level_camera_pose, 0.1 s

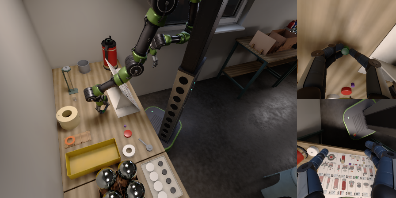R 99 777 1111, 0 100 0, 64 0 -77, 92, tips 0 -55 146, 12 54 147, -12 54 147. L -242 1004 752, 0 100 0, 72 0 69, 13, tips 0 14 145, 12 -15 147, -12 -16 147. Base. Camera 1041, 8 74 67, 99 -11 0
R525694528500600500564500423092t500500500i500500500m500500500 L440751438500600500572500569013t500500500i500500500m500500500 B500500500

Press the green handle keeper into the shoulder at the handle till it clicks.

L435741447501600500574499567000t500492497i500506497m500507498
